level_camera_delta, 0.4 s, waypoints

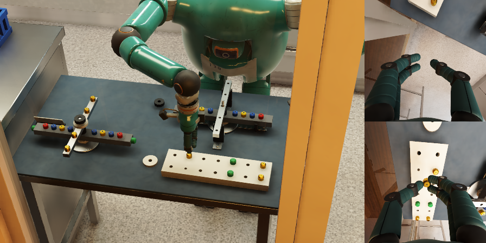R -23 1204 1246, 0 100 0, 10 0 100, 7, tips 0 -12 145, 12 13 146, -12 12 146. L 327 1152 1235, -1 100 -3, -16 3 99, 19, tips 0 19 145, 12 -17 147, -12 -17 146. Base. Camera 1303, -2 66 75, 100 4 0

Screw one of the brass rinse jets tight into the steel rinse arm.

R550479572501476500493t500509496i500493497m500491497 L500500500500500500501t500500500i500500500m500500500 B500500500
